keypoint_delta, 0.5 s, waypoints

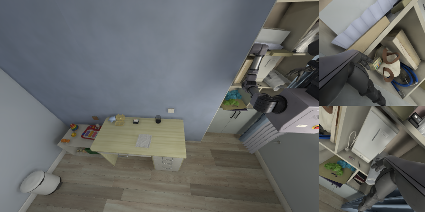R 1319 605 951, 0 100 0, 9 0 100, 96, tips 15 -12 123, 26 105 124, 5 106 125, -16 106 122, -40 102 103. L 811 487 1118, -6 96 26, -25 24 -94, 93, tips 15 12 123, 26 -105 125, 5 -88 128, -15 -93 125, -38 -95 107. Base. Camera 2035, -2 71 70, 100 3 0

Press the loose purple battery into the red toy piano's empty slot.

R497502500498499500498499500 L498508512501500486496505498t500500500i500502501m500465490r498479493l498489494 B498502503
